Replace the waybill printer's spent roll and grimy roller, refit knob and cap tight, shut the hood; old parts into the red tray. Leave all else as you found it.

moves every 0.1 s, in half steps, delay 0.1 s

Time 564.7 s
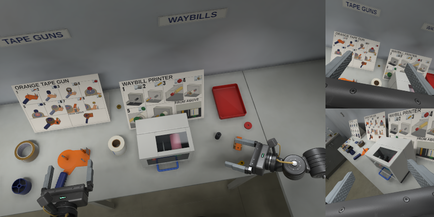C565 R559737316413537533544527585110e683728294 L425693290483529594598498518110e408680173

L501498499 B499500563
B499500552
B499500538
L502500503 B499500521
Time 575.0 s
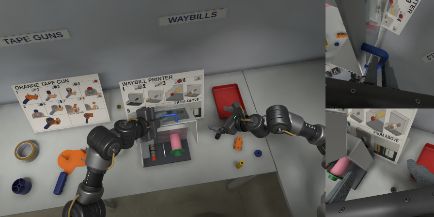C565 R558762363446571546564499577110e656722321 L500721348559558556488438577010e438707258

hold
hold
hold
L497496501500498500500
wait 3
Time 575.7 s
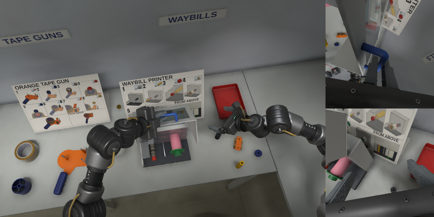C565 R558762363446571546564499577110e656722321 L499721349559559556488438578010e439707259

L499496497502498501515
hold
hold
hold
L498500499
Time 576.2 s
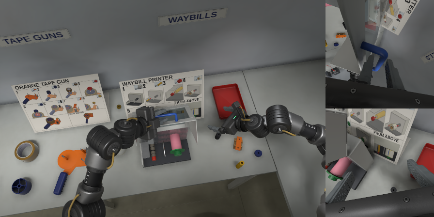C565 R558762363446571546564499577110e656722321 L499721348558558557487438577025e439707259

L495496496
L487488489
L476476479
L469468468e466474471
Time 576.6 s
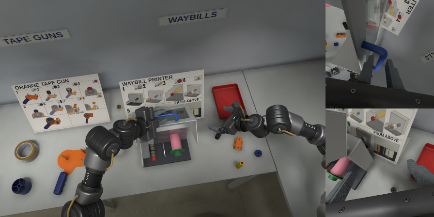C565 R558762363446571546564499577110e656722321 L498720348558558557487438577025e438706258

L475474457510504501500e454488461
L488490449521508505500
L508522441538514511500
L526546439555518519525e465612431
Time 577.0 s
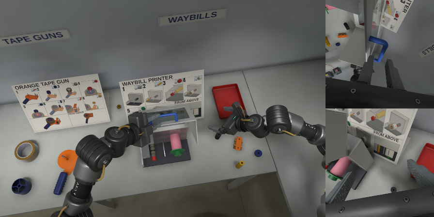C565 R558762363446571546564499577110e656722321 L494715340558555560490432573025e430705250

L535572442565516525500
L538584452570508529500
L535598466567500532500
L533604480562492534500
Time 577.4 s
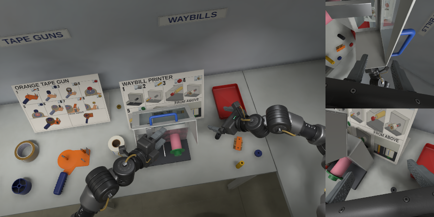C565 R558762363446571546564499577110e656722321 L499728328557536574509408538050e425730235

L529612489553484536500
L525614494544478537500
L524616493537472540500
L524616492531470545500
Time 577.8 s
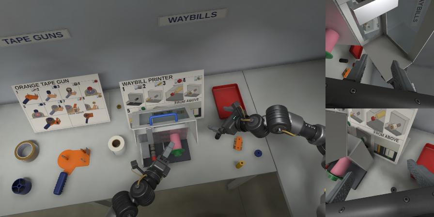C565 R558762363446571546564499577110e656722321 L505749325543518588532405504050e436761219

L527620488526466547500
L525620488523462550500
L527622488518458551500
L526616492517456548500
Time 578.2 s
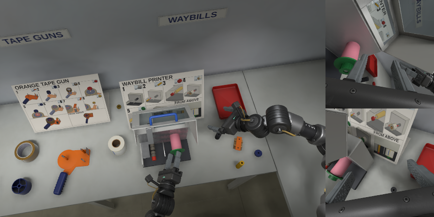C565 R558762363446571546564499577110e656722321 L510772323518510598560420497050e463783204

L523602500513458543500
L516580508509464535500
L510550514505476523500
L504526514504486512500
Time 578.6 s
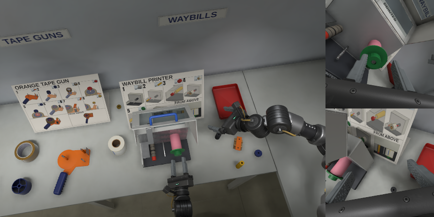C565 R558762363446571546564499577110e656722321 L514792323489502599580441510050e489790201

L501510509
hold
hold
hold
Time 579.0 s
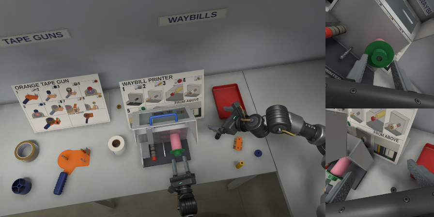C565 R558762363446571546564499577110e656722321 L515796325483499599582445514050e495790203

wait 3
L500500500
hold
hold
L501500504
L499502510
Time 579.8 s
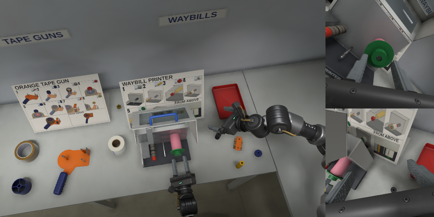C565 R558762363446571546564499577110e656722321 L515796325483500599582445514050e495790203

L496502518
L495502521
L494500523
L495500521
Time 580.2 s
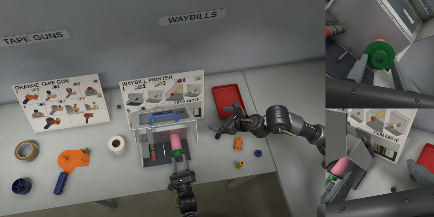C565 R558762363446571546564499577110e656722321 L515796328483499599582445514050e496789206

L497500516
L499500510498500499460
L499500504498500499460
L500500500500500500460
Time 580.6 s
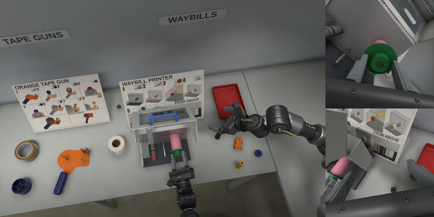C565 R558762363446571546564499577110e656722321 L514796331483500599582445514050e496788209

L501500498500500500461
hold
hold
hold
hold
